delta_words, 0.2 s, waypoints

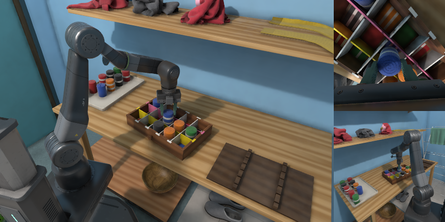R 12 657 872, 0 100 0, 99 0 11, 51. Base. Camera 768, 0 60 80, 100 -1 0

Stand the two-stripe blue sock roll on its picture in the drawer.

R down 24 tipaway 0 close 15 B500500500
